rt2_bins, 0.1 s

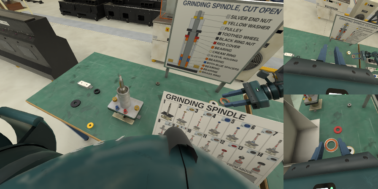R 504 -282 159, 0 74 -67, 100 -1 0, 46. L 459 100 584, 73 -13 -67, -17 -99 0, 24. Base. Head 15 50. Camera 104 20 567, 62 17 -77, 26 -97 0

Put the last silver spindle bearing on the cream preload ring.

0 130 139 143 128 128 132 163 128 128 128 128 128 128 200 128 128 128 128 128
